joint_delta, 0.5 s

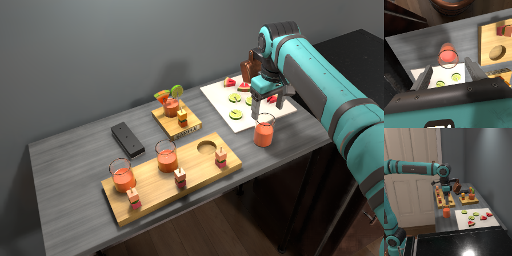R joints 7 -13 107 0 86 -18, 517 -53 1015, 0 0 -100, -20 98 0, 78. Base. Camera -83 330 1625, 69 -18 -70, -29 -96 -5

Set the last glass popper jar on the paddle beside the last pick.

R497501527498474503500 B500500500
